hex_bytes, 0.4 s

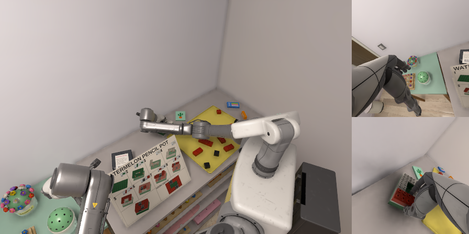R -129 1067 1048, 0 100 0, 62 0 78, 18, tips 15 26 134, 17 72 135, 7 49 67, -11 47 60. L -358 674 342, 0 100 0, 91 0 -42, 104, tips 9 10 133, 25 -112 135, 6 -113 135, -11 -113 131. Base. Camera 1913, -1 68 73, 100 1 0

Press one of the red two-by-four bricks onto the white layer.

80280265B800800800C007F17BF8087F28648038007FE8628007F3858800800800800800800000800800800800800800800800800800800800800800800
